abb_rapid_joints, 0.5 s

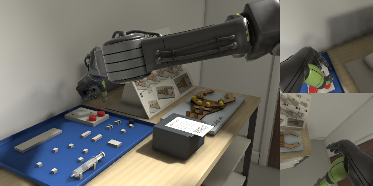R joints 115 46 -76 128 -93 99 -100, 381 -138 362, 0 0 -100, 100 0 0, 96, tips 15 -12 123, 21 106 124, 4 106 125, -13 107 122, -28 104 102. L joints 46 74 -57 80 65 -35 62, 553 514 75, 28 -34 -90, -76 -65 1, 13, tips 15 -27 124, 15 -66 126, 6 -44 74, -10 -40 66, -22 -39 60. Torso joints 417. Base. Camera -465 675 450, 90 -28 -33, -29 -96 0
T_ROB_R: MoveAbsJ [115.3,46.5,-75.8,128.0,-92.9,99.4,-99.7], vmax, fine, tool0;
T_ROB_R: g_MoveTo 96.0;
T_ROB_R: Set_thumb [15.0,-12.0,123.1];
T_ROB_R: Set_index [21.1,105.6,124.2];
T_ROB_R: Set_middle [4.0,106.3,125.3];
T_ROB_R: Set_ring [-12.5,106.7,121.6];
T_ROB_R: Set_little [-28.1,104.4,102.2];
T_ROB_L: MoveAbsJ [45.5,74.0,-57.3,80.0,64.7,-35.5,62.3], vmax, fine, tool0;
T_ROB_L: g_MoveTo 12.9;
T_ROB_L: Set_thumb [15.0,-27.1,123.8];
T_ROB_L: Set_index [15.4,-66.4,125.6];
T_ROB_L: Set_middle [6.4,-43.6,74.2];
T_ROB_L: Set_ring [-10.3,-40.0,66.1];
T_ROB_L: Set_little [-21.5,-39.3,59.8];
Set_torso [417.1];
Set_base [0.0,0.0,0.0];

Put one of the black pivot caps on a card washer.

T_ROB_R: MoveAbsJ [115.4,46.5,-75.7,128.1,-92.7,99.5,-99.7], vmax, fine, tool0;
T_ROB_L: MoveAbsJ [45.8,68.5,-58.2,69.3,67.8,-31.3,56.2], vmax, fine, tool0;
T_ROB_L: g_MoveTo 13.4;
T_ROB_L: Set_thumb [15.1,-26.9,123.9];
T_ROB_L: Set_index [15.5,-66.2,124.9];
T_ROB_L: Set_middle [6.3,-43.7,75.0];
T_ROB_L: Set_ring [-10.4,-40.0,66.7];
T_ROB_L: Set_little [-21.2,-39.4,59.8];
